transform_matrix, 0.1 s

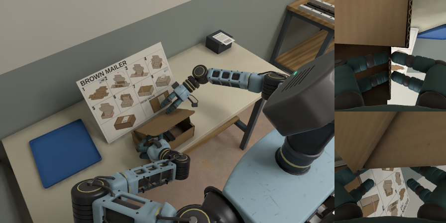R 595 -60 897, 10 86 -50, -60 46 66, 56, tips 19 -36 119, 19 36 119, -19 36 119, -19 -36 119. L 501 98 902, 92 2 -38, -4 100 -4, 1, tips 19 8 108, 19 -9 107, -19 -9 108, -19 9 108. Base. Camera -6 355 1720, 53 -38 -75, -60 -80 -2
right matrix: -0.795 -0.598 0.101 0.595 -0.234 0.456 0.858 -0.060 -0.559 0.659 -0.503 0.897; gripper: 0.056; thumb: 0.019 -0.036 0.119; index: 0.019 0.036 0.119; middle: -0.019 0.036 0.119; ring: -0.019 -0.036 0.119
left matrix: -0.383 -0.043 0.923 0.501 -0.054 0.998 0.024 0.098 -0.922 -0.041 -0.385 0.902; gripper: 0.001; thumb: 0.019 0.008 0.108; index: 0.019 -0.009 0.107; middle: -0.019 -0.009 0.108; ring: -0.019 0.009 0.108
base: 0.000 0.000 0.000

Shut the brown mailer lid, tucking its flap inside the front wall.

right matrix: -0.795 -0.598 0.101 0.595 -0.234 0.456 0.859 -0.060 -0.560 0.659 -0.503 0.897; index: 0.019 0.037 0.119; middle: -0.019 0.037 0.119; ring: -0.019 -0.037 0.119
left matrix: -0.382 -0.043 0.923 0.499 -0.056 0.998 0.023 0.098 -0.923 -0.043 -0.383 0.902; gripper: 0.029; thumb: 0.019 0.026 0.109; index: 0.019 -0.027 0.109; middle: -0.019 -0.028 0.108; ring: -0.019 0.028 0.108
